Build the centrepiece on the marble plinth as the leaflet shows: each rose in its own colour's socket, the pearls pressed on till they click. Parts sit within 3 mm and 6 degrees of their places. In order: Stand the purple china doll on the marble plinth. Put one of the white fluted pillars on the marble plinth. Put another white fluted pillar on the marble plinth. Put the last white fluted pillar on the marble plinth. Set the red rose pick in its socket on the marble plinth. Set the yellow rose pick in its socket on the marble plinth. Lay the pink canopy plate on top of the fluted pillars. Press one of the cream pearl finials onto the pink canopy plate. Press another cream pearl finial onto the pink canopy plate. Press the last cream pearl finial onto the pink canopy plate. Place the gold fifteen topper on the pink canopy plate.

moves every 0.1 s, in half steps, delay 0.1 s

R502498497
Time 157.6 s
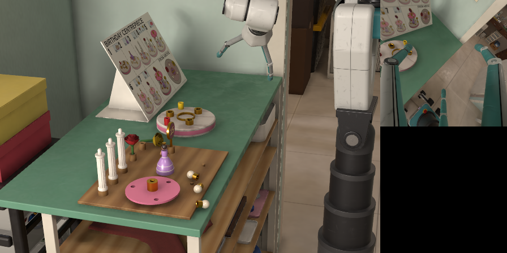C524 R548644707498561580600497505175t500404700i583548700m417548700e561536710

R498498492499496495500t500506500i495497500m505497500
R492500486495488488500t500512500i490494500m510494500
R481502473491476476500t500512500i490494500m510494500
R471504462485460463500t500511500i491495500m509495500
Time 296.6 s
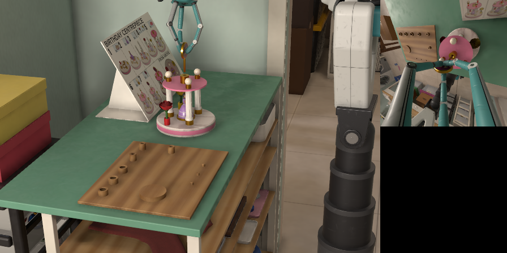C524 R496646721497590457574531560004t500493698i505501697m490506699e583597775

R500514496
R500514496
R502514497t500506498i491502498
R501512498
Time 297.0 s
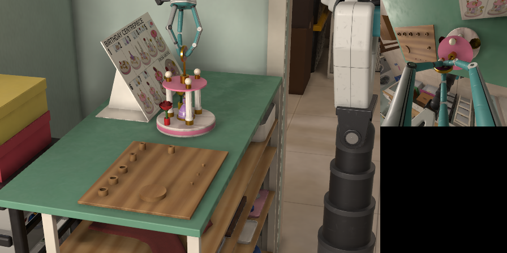C524 R496648721497590457574531560004t500493698i505501697m490506699e583598775

R501512498
R502512497
R502512497
R502512497i492497497m514492494
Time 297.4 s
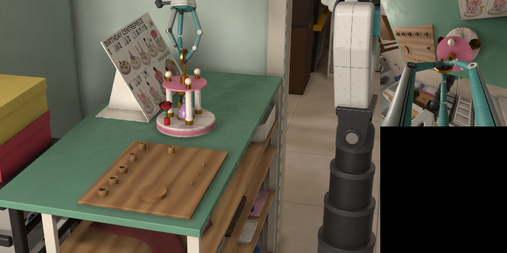C524 R496651721497590457574531560004t500493698i505502697m489506700e583599775

R502514497
R502514497
R501514498
R501510498m513490495
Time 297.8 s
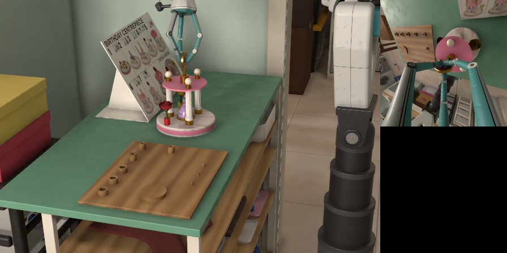C524 R496653721497590457574531560004t500493698i506501697m490507699e583600776

hold
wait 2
Rt500505498i493500498m510493496
Rt500502500i498500500m503498499
Rt500499500i501500500m500501500
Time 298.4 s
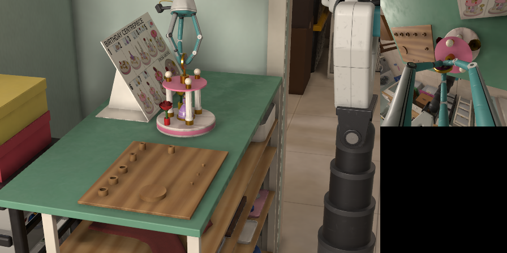C524 R496654721497590457574531560004t500492698i506501697m490507700e583601776

Rt500499500i501501500m499501500
Rt500498500i502501500m499501500
Rt500498500i502502500m498501500
Rt500494500i506504500m496502499
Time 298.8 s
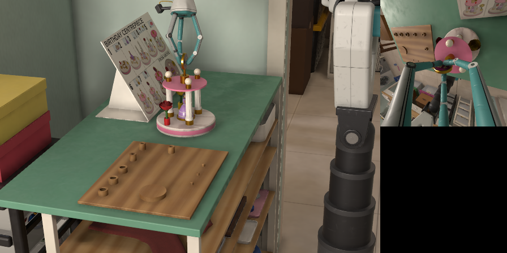C524 R496654721497590457574531560009t500490698i508502697m487508700e583601776

Rt500490501i510507502m493503500
Rt500491501i509507502
Rt500494501i506505502
Ri503503501
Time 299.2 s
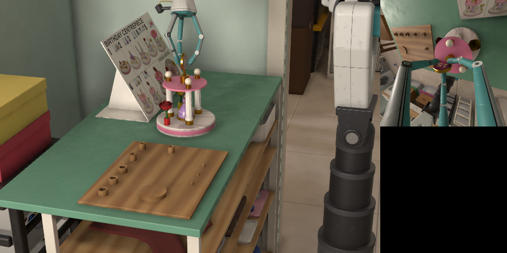C524 R496654721497590457574531560029t500479699i518509699m481511700e583601776

hold
Rt500499500
hold
hold
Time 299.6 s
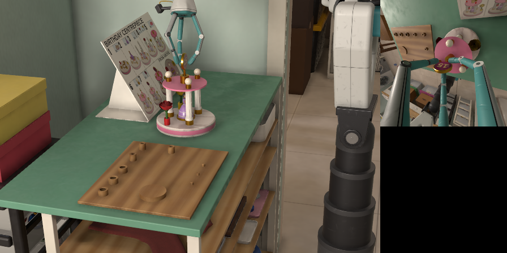C524 R496654721497590457574531560032t500478699i519511700m481511700e583601776

Rt500505500i495498500m505497500
hold
Rt500505500i495497500m505497500
Rt500501500i498499499m502499499
Rt500505498i493496497m507496497
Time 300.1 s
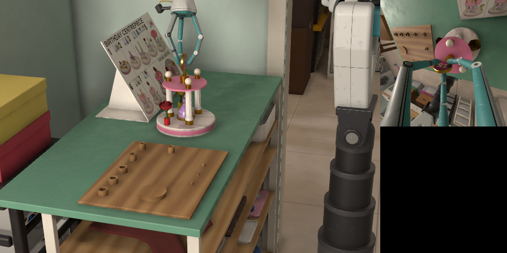C524 R496654721497590457574531560021t500483699i514508700m486508700e583601776

Rt500502500i499499500m501499500
Rt500502500i498499500m503498500
Rt500504499i494497498m507496498
Rt500509497i488494496m512493496
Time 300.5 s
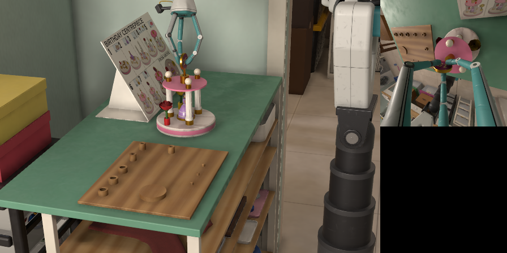C524 R496654721497590457574531560014t500486699i511506699m489506699e583601776

Rt500507498i490495497m510494496
Rt500506498m511494495
Rm512493495
R502496497500504500500i492499498m513493495
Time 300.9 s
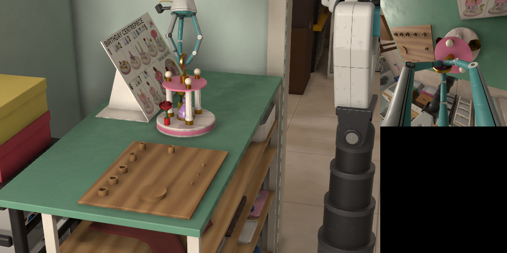C524 R496654721497590457574531560006t500490697i507502697m490506699e583601776

R502496497500508500500i492500497m512492495
R504496498500512500500i491500497
R504498498500514500500
R504498498500512500500m513492495e517492507
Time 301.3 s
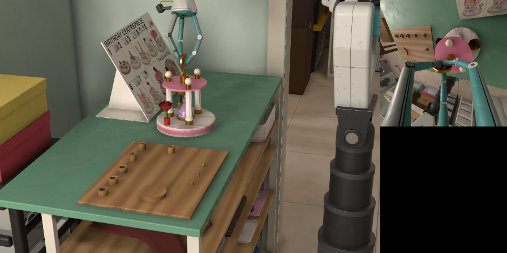C524 R496654721496590457576531557006t500490697i507501697m490505699e585601776

Ri491501498
hold
hold
Ri491501497
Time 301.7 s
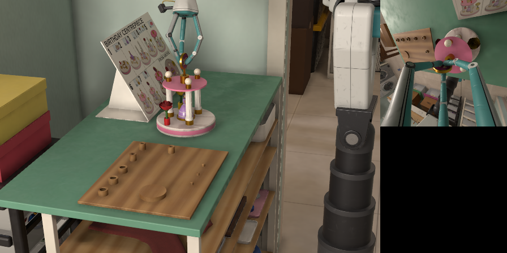C524 R496654721494590457579531553006t500491697i507502697m490506699e586600777

Ri491502497
Rm513491494
hold
Rt500505499i492497497m512494495
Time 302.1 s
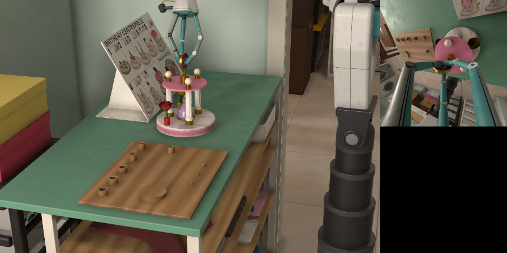C524 R496654721494590457579531553006t500491697i506502697m490505699e586599777

hold
R502498497500496500500
Rt500502499i496499499m506496498
R500498496500496500500t500499500i500501500m499499500
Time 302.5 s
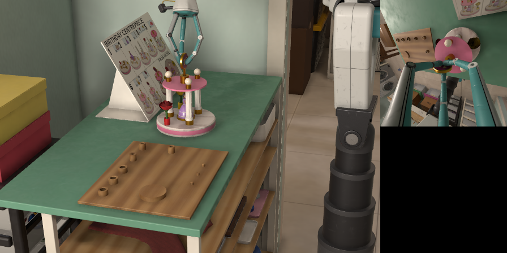C524 R496654721494590457579531554005t500491697i506501697m490506699e586599777

Ri501502500m499500500
Rt500498500i501502500m499500500
Rt500497500i502502500m499500500
Rt500497500i503502500m498501500
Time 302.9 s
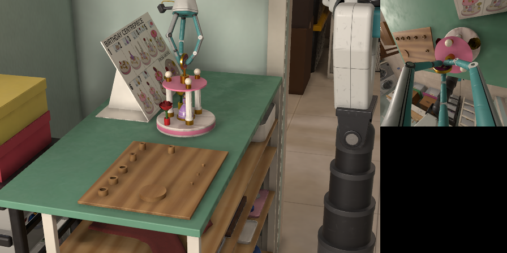C524 R496654721495590457578531555009t500490698i508502697m488507699e585600777

Rt500492501i509506501m493504500
Rt500492501i509507502m494504500
Rt500493501i507506502
Rt500497501
